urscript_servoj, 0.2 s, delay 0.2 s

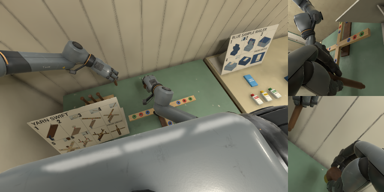R joints -11 35 -44 116 -29 -46 62, 460 -121 178, 30 5 -95, 95 11 31, 26, tips 17 26 123, 26 69 125, 6 69 125, -14 63 121. L joints 83 50 -118 78 -13 52 31, 531 71 239, 22 -29 -93, 72 69 -5, 8, tips 16 -36 122, 25 -59 124, 6 -62 124, -13 -56 121. Torso joints 858. Base. Head -14 64. Camera 110 -15 792, 42 -11 -90, -25 -97 0
servoj([-0.1882, 0.6096, -0.7630, 2.0283, -0.5094, -0.8065, 1.0825]) # right
rq_move(185) # right
set_thumb([0.017, 0.026, 0.123]) # right
set_index([0.026, 0.069, 0.125]) # right
set_middle([0.006, 0.069, 0.125]) # right
set_ring([-0.014, 0.063, 0.121]) # right
servoj([1.4472, 0.8682, -2.0681, 1.3534, -0.2257, 0.9042, 0.5473]) # left
rq_move(233) # left
set_thumb([0.016, -0.036, 0.122]) # left
set_index([0.025, -0.059, 0.124]) # left
set_middle([0.006, -0.062, 0.124]) # left
set_ring([-0.013, -0.056, 0.121]) # left
set_torso([0.858])
set_base([0.000, 0.000, 0.0000])
set_head([-0.2502, 1.1198])

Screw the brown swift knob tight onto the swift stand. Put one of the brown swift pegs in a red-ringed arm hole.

servoj([-0.4119, 0.9114, -0.7134, 2.2428, -0.4136, -0.6738, 1.0574]) # right
rq_move(226) # right
set_thumb([0.021, 0.052, 0.114]) # right
set_index([0.025, 0.053, 0.120]) # right
set_middle([0.006, 0.060, 0.122]) # right
servoj([1.4417, 0.8686, -2.0642, 1.3494, -0.2213, 0.9110, 0.5398]) # left
rq_move(255) # left
set_thumb([0.020, -0.056, 0.115]) # left
set_index([0.024, -0.047, 0.119]) # left
set_middle([0.006, -0.053, 0.120]) # left
set_ring([-0.014, -0.056, 0.121]) # left
set_torso([0.857])
set_base([0.000, 0.000, 0.0004])
